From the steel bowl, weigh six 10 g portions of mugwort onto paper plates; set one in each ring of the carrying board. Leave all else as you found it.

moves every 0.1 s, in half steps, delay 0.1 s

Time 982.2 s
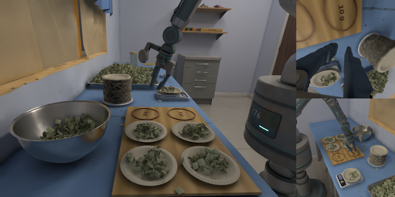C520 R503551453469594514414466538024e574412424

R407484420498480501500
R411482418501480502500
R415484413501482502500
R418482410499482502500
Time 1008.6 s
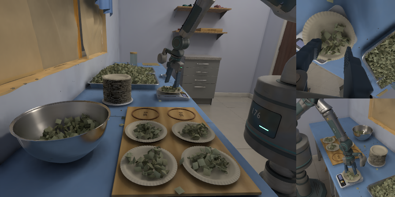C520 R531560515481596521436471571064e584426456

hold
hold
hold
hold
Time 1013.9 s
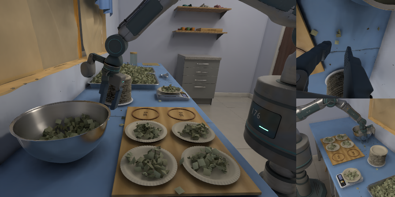C520 R452563418471595509408470526040e547444404

R499506484498460498500
R500506486498460498512
R501506486500460498500
R502506486500460500504
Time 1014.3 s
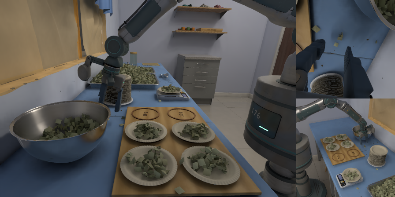C520 R452565415471596500404471500057e546445406

R501506484500460500500
R500506484500462500504
R501508484500462498500
R502506486499460498505
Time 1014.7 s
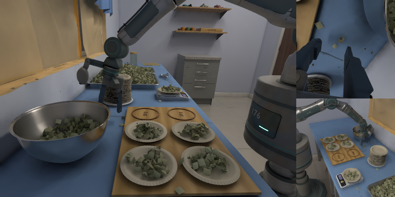C520 R452567412472596493408472474065e545448407

R503506486499460497500
R502506486500460500504
R501506485500460500500
R501506487500460500504
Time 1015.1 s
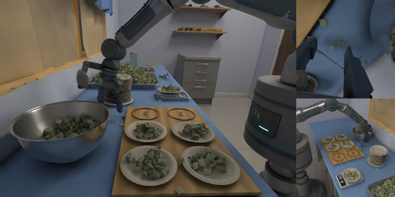C520 R452569410477596486418473450074e544452408

R502508487501462498500
R501506486501462498504
R502506486500462500500
R503506486500460500504
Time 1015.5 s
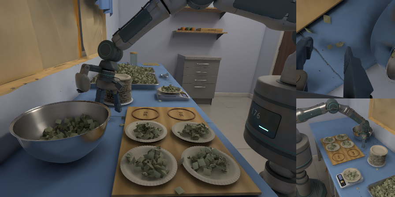C520 R451571407482597481434474429082e542457408

R504506486500460500500
R502508486502460499504
R502506487502462499500
R503506487502464499500
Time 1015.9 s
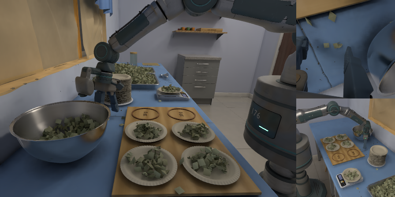C520 R451573405488597478456475414090e541462408

R502502490500476500500
hold
hold
hold
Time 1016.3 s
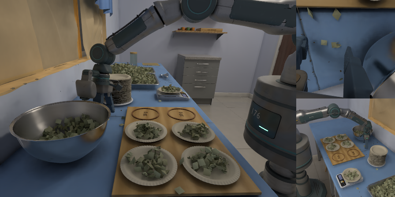C520 R451574403493597477472476407090e540467408

R503520497
R504540493
R504542493
R501522498
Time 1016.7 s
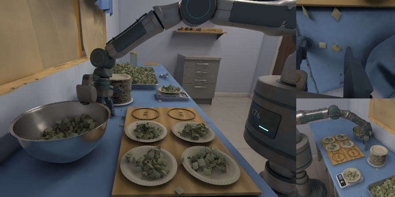C520 R452579402493597477472476407090e539470407

R507510515
R511508528
R515508541
R516508543
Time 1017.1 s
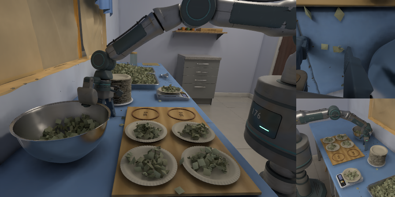C520 R452580405493597479471478407088e539471408

R502498499500500500500
hold
hold
hold
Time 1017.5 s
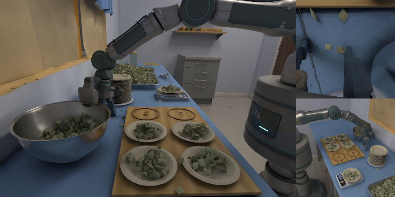C520 R452580406494598480471479407090e539471408

hold
hold
hold
hold
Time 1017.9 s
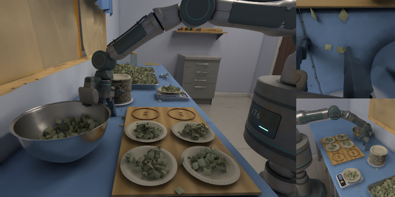C520 R452580406493598479471478407090e539471408

hold
R506498511
R510498524500498500500
R513498534
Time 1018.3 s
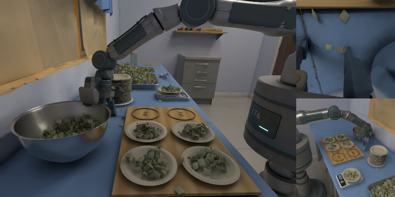C520 R453580407493598480471479407090e539471409

R512500532
R510500520
hold
hold
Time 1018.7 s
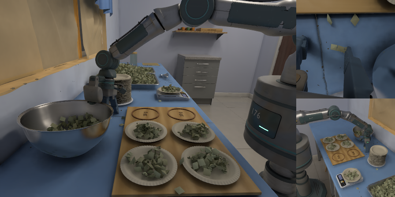C520 R454581413494598480472479406090e540470412

hold
hold
hold
R505500509
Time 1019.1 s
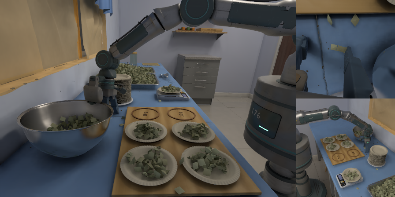C520 R455581413494598480472479406090e540470412

R508500520500500500490
R511500530502500499500
R510500526504500499474
R506502513504500499500
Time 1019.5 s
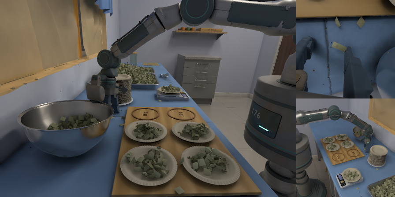C520 R456580417494598482472481406077e541469414

R504502501504498499473
R503502497
R503500495500498500481
R504500499498500501500
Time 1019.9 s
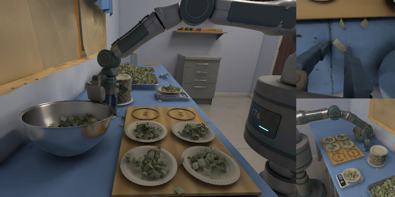C520 R456580419495599485472484405042e541469414

R504500499498500501487
R504500501496500501500
R504498501494500502492
R504498501489500504500
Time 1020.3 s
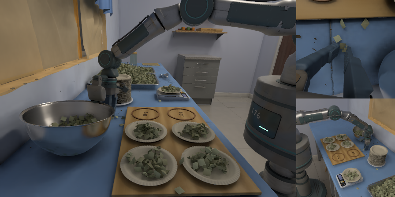C520 R456581419494598482472481406014e541469414

R502498501487500504500
R502498501490500503500
hold
hold
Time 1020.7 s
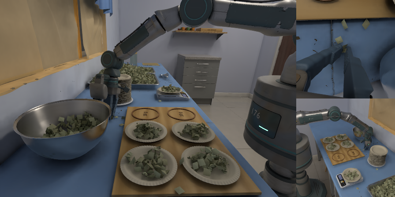C520 R456581420493597475472474407011e541470417

hold
R502490499
R502484499
R504476499
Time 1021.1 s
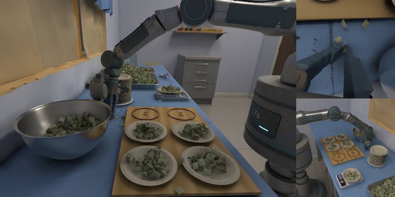C520 R456580420493597475472474407011e541470417

R503470497
R501466498
R501468498
R504478499
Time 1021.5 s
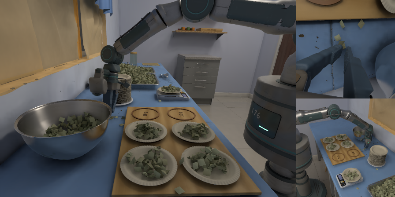C520 R456575420493597475472474407011e542466417

R504490499
hold
hold
R501498498500510500506
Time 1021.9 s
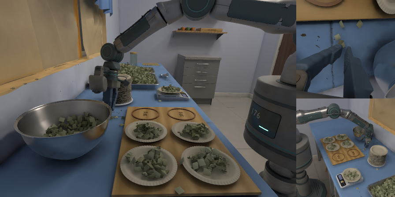C520 R456573420493597475472474407011e542464417

R499498496501522498513
R499498496503530497500
R499496496504530499506
R498498496504530498500
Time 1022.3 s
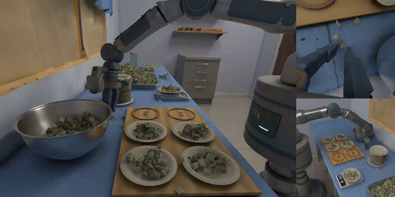C520 R456574419491597478458476412028e542463417

R498498496504528498506
R498500497502528496500
R499498498503530498507
R499496498503530498500
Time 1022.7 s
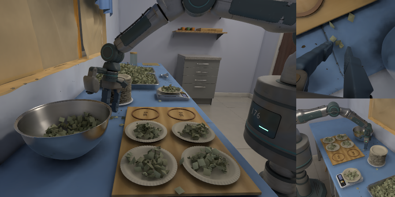C520 R455574419488598481441478422040e542461415

R499496498503530497506
R497498497503528497500
R499498496503528497506
R498498496504528498500
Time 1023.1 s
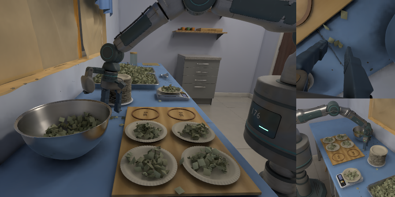C520 R454574419487598486426481436053e542460413

R500496497504530498507
R500498497504530498500
R498498499501530498506
R499498497501528498500
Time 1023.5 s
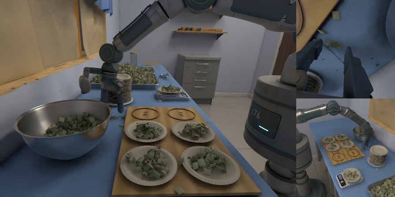C520 R454574418486599491414483452066e542459411

R499500497504526497500
R500518496503518499500
R501536498
R504536500
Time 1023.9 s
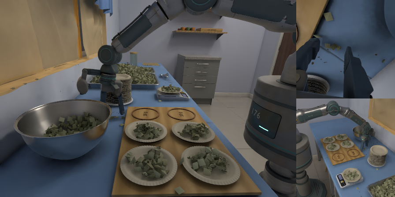C520 R453577418486599494407485466068e542460410

R503522499
R503506499
R503504499
hold
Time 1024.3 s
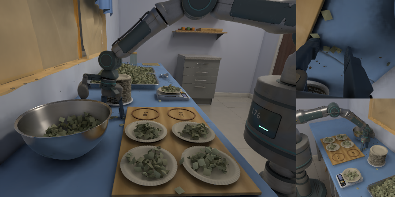C520 R453581418486599494407485466068e541464410

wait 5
R503500499
R503498499499498502486
R508498501501498498500
R514498503502500494472
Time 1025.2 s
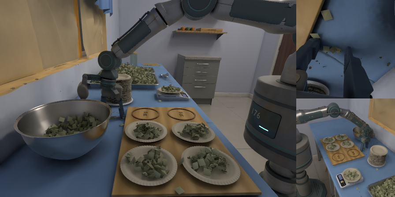C520 R453581418487599494407485466068e541464410

R516498504502500494500
R514496503501500498462
R514496503
R510496502499500504500
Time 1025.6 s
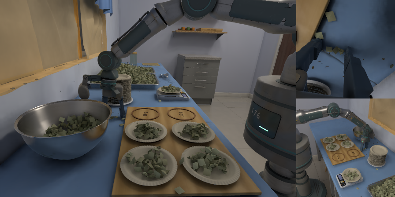C520 R455581419490599495407489465057e541464410

hold
hold
hold
hold
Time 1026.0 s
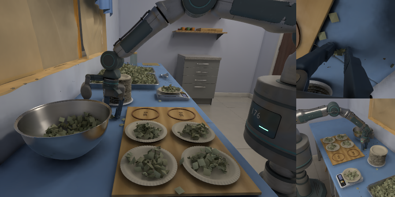C520 R456581420488599495407487465030e541462411

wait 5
R501498503499500502497
R502498507
R504498508498500506490
R506498502497500509485
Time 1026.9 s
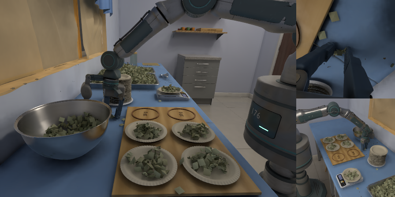C520 R456581420488599494407487465028e541462411

R506496500494500515500
R506496500494500517496
R506496502494500517500
R506498500494500515500
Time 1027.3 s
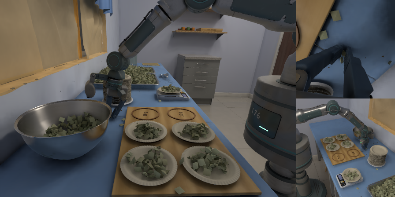C520 R457581421479597491409477466009e543457413

hold
hold
hold
R503496499
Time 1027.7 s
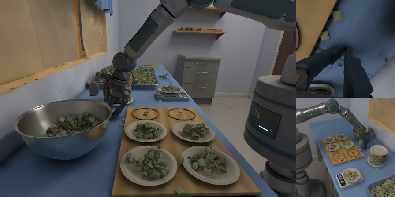C520 R457581421473596489410471466009e544455414

R503490499
R503484499
R503478499
R503474499
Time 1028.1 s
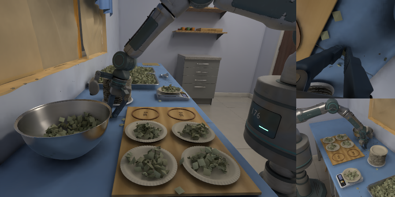C520 R458580421473596489410471466009e544454414

R501472498
R503474499
R503482499
hold
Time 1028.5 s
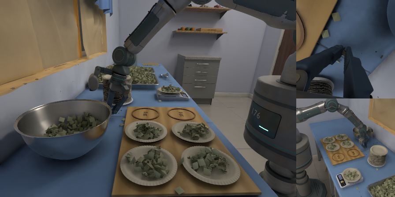C520 R458575421473596489410471466009e545451414

hold
hold
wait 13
R505488504501502503500
R508476512501504503500
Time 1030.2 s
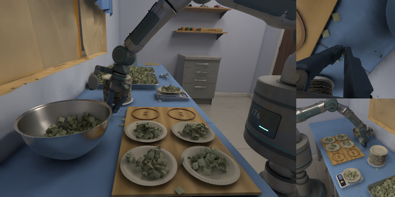C520 R458575421473596489410471467009e546450414

R513458522500508500500
R517446529501510498500
R521430539501512498500
R525422541501512498500
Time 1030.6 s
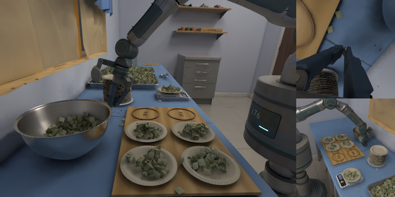C520 R460566426472596491409471471009e548444416

R528416546501514498500
R529416547501514498500
R528416546500514498500
R529416545500516498500
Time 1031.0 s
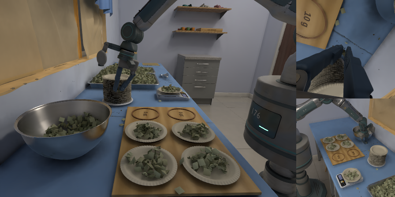C520 R465550436472596493406471480009e556432418

R534420547500516498500
R538426553500518498500
R546446563500522498500
R553466570500524498500
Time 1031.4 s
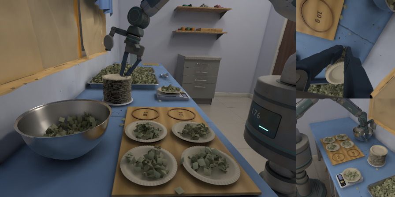C520 R471535446472596497404472492009e564422421

R560494572500526496500
R563512573500528496500
R564526570502528496500
R563530567502526498500
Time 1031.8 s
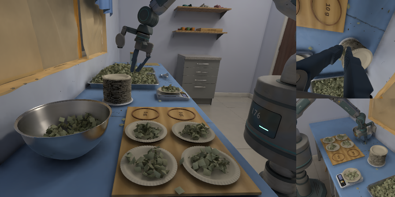C520 R483535461474596501404474510009e570418426

R564532562502526498500
R567534561500528498500
R571534560499528496500
R572534559501528496500
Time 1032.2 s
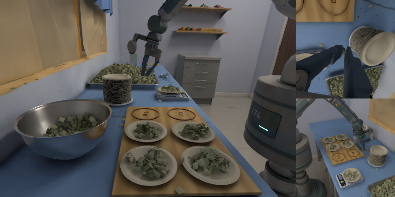C520 R496542474476597506407475528009e573418433

R573532556501528497500
R576534553501528497500
R577534551499528498500
R578534548498528496500
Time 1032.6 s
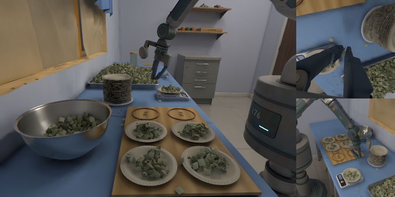C520 R510550486479597510414477545009e577419439

R579534547500528496500
R580536544501528497500
R579538540500528497500
R574540534500526497500
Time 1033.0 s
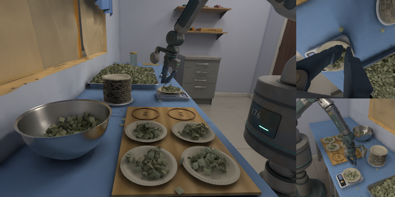C520 R525557496482598512424479561009e581420446

R555548524500518497500
R534552512500512500505
R514536506
R503512503501502499515
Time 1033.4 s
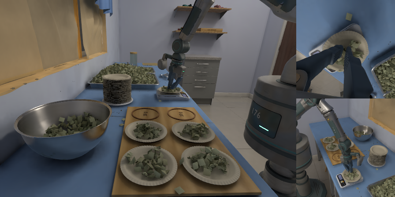C520 R535567500485598514432480570009e582425453

R496492504
R494490506500500500512
R492490509
R493490510
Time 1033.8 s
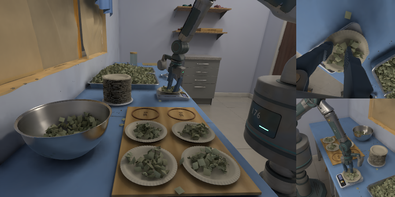C520 R534567502485598514432480570036e582426454

hold
hold
hold
hold
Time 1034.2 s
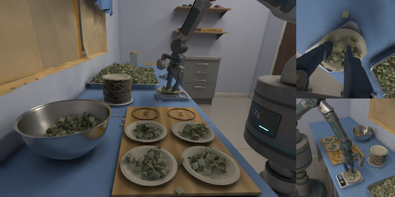C520 R533567503485598514432480570036e582426454

R500472494500498500491
R500448486501498501488
R499446455504494504500
R500468417507488507500
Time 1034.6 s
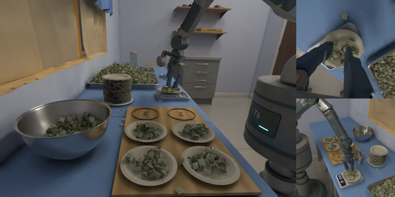C520 R533561501484598514431479570028e583423452

R501484394509484508500
R505488395508484509500
R506492422505488506500
R505494451504492505500
